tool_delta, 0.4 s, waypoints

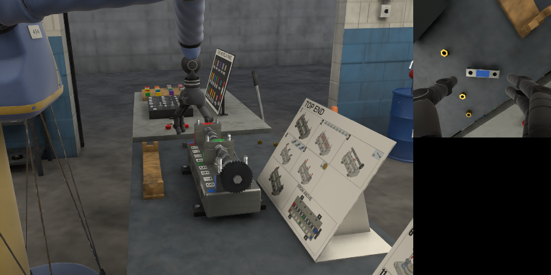R -59 439 1410, 0 100 0, -83 0 55, 105, tips 0 -64 177, 15 63 178, -15 63 178. Base. Camera 513, -1 31 95, 100 2 0

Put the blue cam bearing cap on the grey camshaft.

R502499546500500500500t500501500i500500500m500500500
